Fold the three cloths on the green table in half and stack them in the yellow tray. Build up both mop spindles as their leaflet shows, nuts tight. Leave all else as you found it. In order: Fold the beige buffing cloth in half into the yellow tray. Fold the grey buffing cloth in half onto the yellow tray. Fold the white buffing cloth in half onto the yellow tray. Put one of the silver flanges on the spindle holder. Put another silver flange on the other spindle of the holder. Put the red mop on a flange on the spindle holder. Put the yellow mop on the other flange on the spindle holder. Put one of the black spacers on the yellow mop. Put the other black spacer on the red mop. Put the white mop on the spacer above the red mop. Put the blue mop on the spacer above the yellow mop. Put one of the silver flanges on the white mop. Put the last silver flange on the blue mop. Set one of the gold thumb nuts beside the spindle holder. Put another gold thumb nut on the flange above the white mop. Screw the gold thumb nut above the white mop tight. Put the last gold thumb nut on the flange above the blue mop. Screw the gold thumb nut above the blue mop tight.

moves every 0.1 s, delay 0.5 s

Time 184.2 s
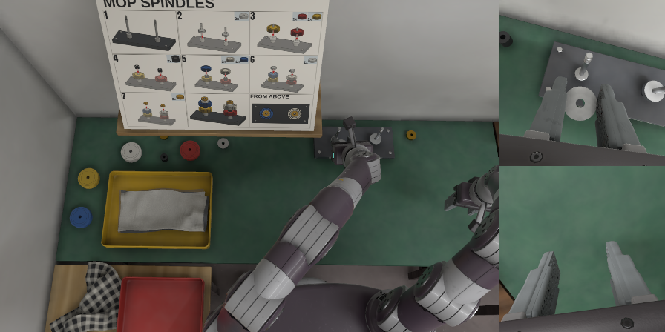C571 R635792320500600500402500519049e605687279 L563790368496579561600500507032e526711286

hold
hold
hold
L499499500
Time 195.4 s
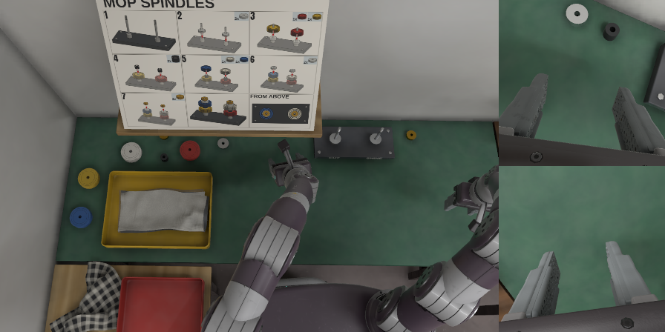C571 R635792320500600500402500519049e605687279 L520804358487579560597499523068e508708281

L453500500500493501500
L455500502500493500500
L459501505500494500500
L462502508500494501500
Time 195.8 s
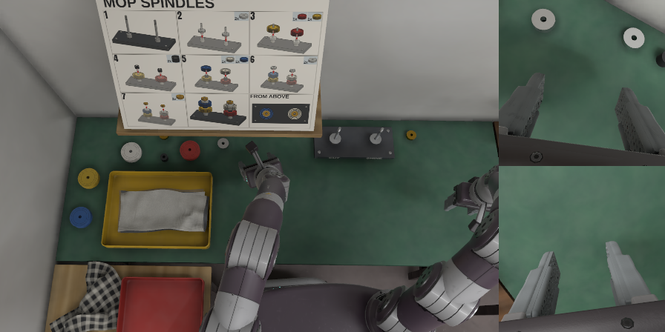C571 R635792320500600500402500519049e605687279 L500804357480579558594499533074e500707279

L467503512500495501500
L470503515501495500500
L472504516501495500500
L472503516500495501500
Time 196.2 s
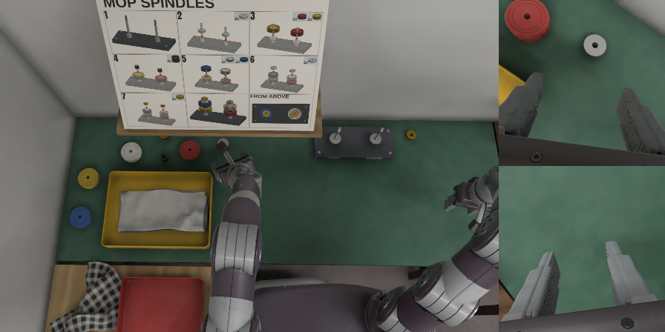C571 R635792320500600500402500519049e605687279 L479805358474579555590499543077e491708280

L473503516500496501500
L475503515501496500500
L479503513501497500500
L483501510500497500500
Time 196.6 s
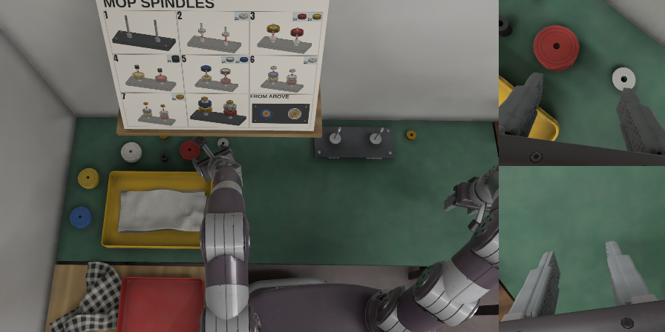C571 R635792320500600500402500519049e605687279 L467806363471579554587500549077e487709285

L488500507
L492500505501499501500
hold
hold
